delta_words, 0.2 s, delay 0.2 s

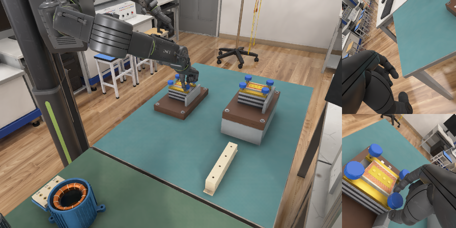R 48 507 902, -1 100 1, 56 0 83, 16, tips 7 20 104, 18 60 106, 6 37 59, -8 34 54, -18 32 49. L -46 435 1365, 0 100 0, -96 0 28, 16, tips 14 -20 90, 14 -59 92, 5 -36 62, -8 -34 55, -18 -33 50. Base. Camera 617, -2 58 81, 100 3 0

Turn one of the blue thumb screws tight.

R right 0 close 16t500519498i503482496m500500500r500500499l500500500 L right 0 close 1t500500500i500501500m500500500r500500500l500500499 B500500500
